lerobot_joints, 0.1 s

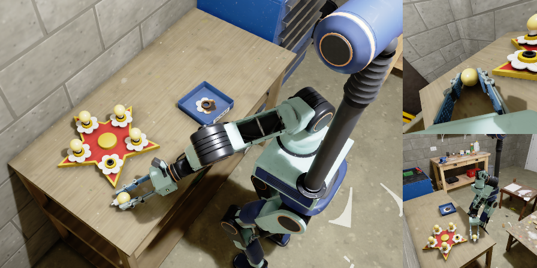R joints -70 72 -27 121 -4 -80 -153, 423 443 36, 51 78 -35, 83 -55 0, 42. Torso joints 356. Camera -127 810 1260, 33 -49 -81, -81 -59 3
{"j1.pos": -70.5, "j2.pos": 72.4, "j3.pos": -26.9, "j4.pos": 120.8, "j5.pos": -4.4, "j6.pos": -80.4, "j7.pos": -153.3, "grip.pos": 30, "t1.pos": 356.3}

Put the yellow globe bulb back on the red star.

{"j1.pos": -72.8, "j2.pos": 65.1, "j3.pos": -27.4, "j4.pos": 123.6, "j5.pos": -3.6, "j6.pos": -68.1, "j7.pos": -152.0, "grip.pos": 23, "t1.pos": 356.3}
